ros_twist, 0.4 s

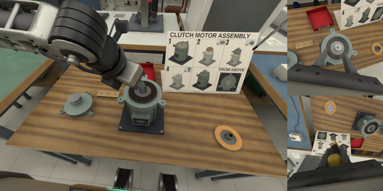R 393 -259 473, 29 3 -96, -36 93 -9, 29. L 367 67 237, 45 -22 -86, -44 -90 -1, 50. Base. Head 6 51. Camera 116 8 489, 63 7 -78, 11 -99 0

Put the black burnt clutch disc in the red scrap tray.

right_twist: {linear: {x: 0.000, y: 0.000, z: 0.000}, angular: {x: 0.00, y: 0.00, z: 0.00}}
right_gripper: {position: 0.000}
left_twist: {linear: {x: -0.001, y: -0.023, z: 0.000}, angular: {x: -0.01, y: -0.01, z: -0.05}}
left_gripper: {position: 0.050}
cmd_vel: {linear: {x: 0.000, y: 0.000}, angular: {z: 0.000}}
head: {pan: 0.00, tilt: 0.00}
